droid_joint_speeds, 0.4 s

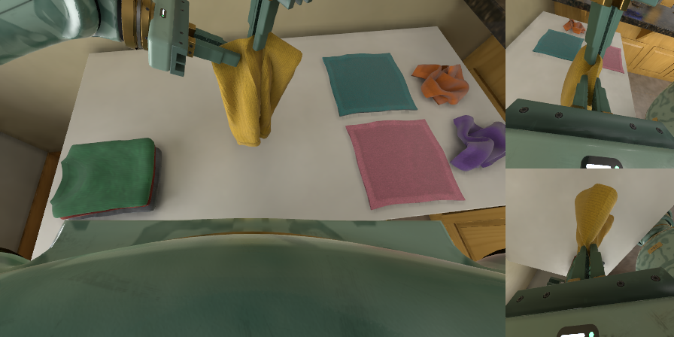R joints 116 20 -87 97 -101 103 95, 450 -6 1083, -3 20 -98, -75 -65 -11, 4. L joints 86 54 -76 122 122 -42 -18, 444 37 1060, 10 -90 -43, -99 -11 1, 9. Torso joints 281. Base. Head 0 69. Camera 145 0 1290, 36 0 -93, 0 -100 0

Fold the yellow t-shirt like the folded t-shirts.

[0.00, 0.00, 0.00, 0.00, 0.00, 0.00, 0.01, 0.62, 0.00, 0.00, 0.00, 0.00, 0.00, 0.00, 0.00, 0.95, 0.000, 0.000, 0.000, 0.000, 0.00, 0.00]
